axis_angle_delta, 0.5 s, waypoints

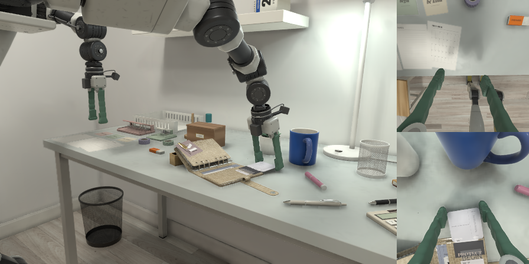R 787 -340 21, 26 -5 -96, -17 -99 0, 72. L 480 234 137, 0 0 -100, -9 -100 0, 83. Camera -91 -869 346, 70 68 -22, 70 -71 0

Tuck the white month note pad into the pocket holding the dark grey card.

right position: 1.2 -0.1 -0.1; rotation: -0.19 -0.98 0.02 3.2; gripper: 6.8
left position: 0.0 0.0 0.0
